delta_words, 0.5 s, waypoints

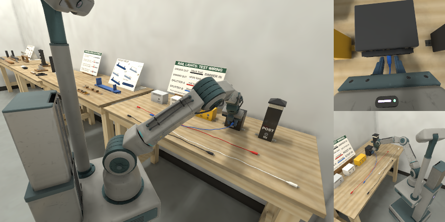R 435 470 909, 31 87 39, 79 -1 -61, 29. Base. Camera 519, 2 41 91, 100 -5 0

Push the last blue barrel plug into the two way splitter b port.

R left 7 up 16 near 8 tipaway 0 open 3 B500500500
